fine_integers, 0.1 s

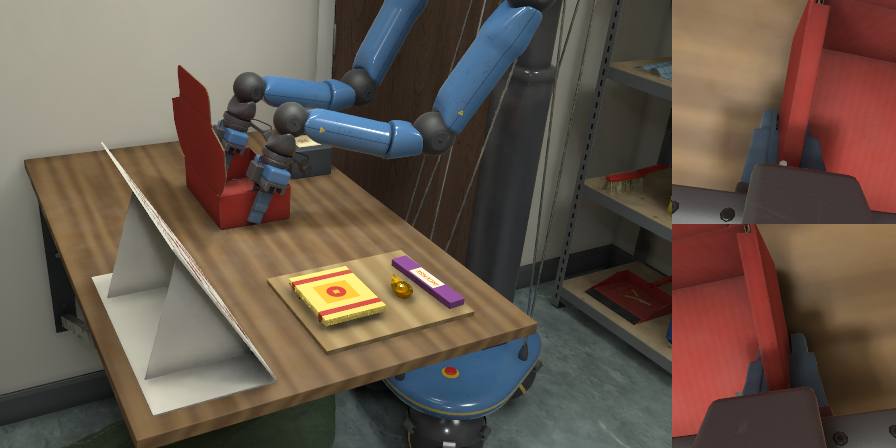R 650 -136 23, 38 1 -93, 2 -100 0, 13. L 641 104 22, 38 1 -93, 3 -100 0, 13. Base. Camera 1132 1492 738, -40 -80 -44, -90 42 5
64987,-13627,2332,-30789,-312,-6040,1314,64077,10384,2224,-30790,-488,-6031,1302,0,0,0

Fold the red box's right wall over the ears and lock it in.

64847,-13617,372,-30760,-294,-6002,2814,64008,10424,920,-30785,-493,-5980,346,10,-5,-2
